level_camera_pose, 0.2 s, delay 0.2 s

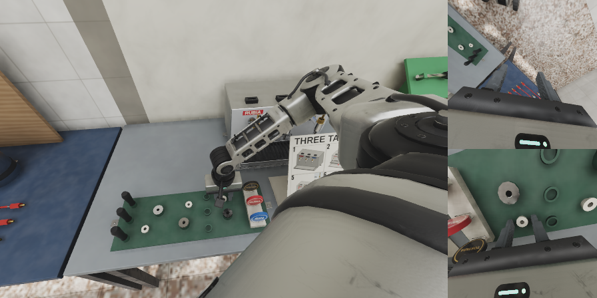R -2 574 299, 0 100 0, -99 0 -12, 36. L -432 187 -89, 0 100 1, -75 0 -66, 61. Base. Head -42 47. Camera 1346, 0 73 68, 100 0 0
R500644325500600500401500488036 L392547228500600501425500434061 B500500500 E500500

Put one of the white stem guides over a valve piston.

R500643325500600500401500488000 E501500
